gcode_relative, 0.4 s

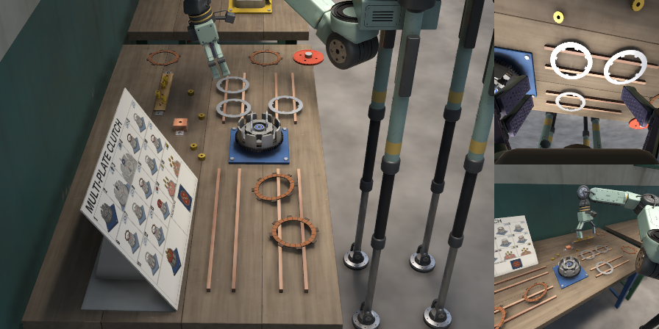R 596 46 144, -28 -1 -96, 15 -99 -4, 114. Base. Camera 490 1706 1052, 2 -80 -60, -100 -1 -1

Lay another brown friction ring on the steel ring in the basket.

G91 G1 X57.7 Y-88.4 Z-18.2 A0.5 B-4.1 C-17.7 S114.2
